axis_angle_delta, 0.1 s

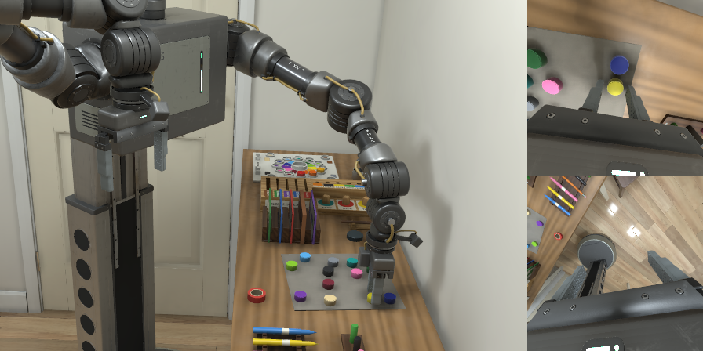R 361 -348 406, 0 0 -100, 0 -100 0, 110. L 616 142 26, 0 0 -100, 60 -80 0, 40. Base. Camera 1106 -1029 833, -53 75 -39, 81 59 5

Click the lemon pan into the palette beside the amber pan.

right position: 0.0 0.0 0.0
left position: 0.0 0.0 -0.2; rotation: 0.54 -0.72 0.43 0.1
base: 0.0 0.0 0.0
